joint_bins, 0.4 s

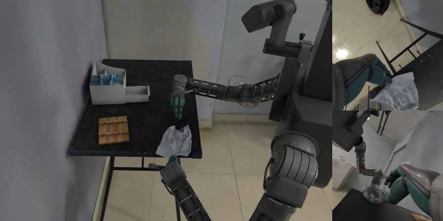R joints 32 31 -23 75 127 -93 -76, 494 -150 864, -25 75 -61, -5 62 78, 28, tips 15 25 124, 24 68 125, 6 69 126, -10 40 66. L joints 10 39 -29 119 68 -63 142, 450 55 793, 26 -96 -9, 2 -9 100, 0, tips 16 -43 125, 22 -54 127, 4 -44 123, -12 -47 122. Torso joints 235. Base. Camera 175 897 1737, 27 -74 -61, -94 -35 2

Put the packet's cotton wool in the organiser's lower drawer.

133 129 124 128 119 124 124 76 128 128 128 128 128 128 128 128 128 128 128 128 128 128 128 127 128 128 128 0 128 128 128 128 128 128 128 128 128 128 128 128 128 128 128 128
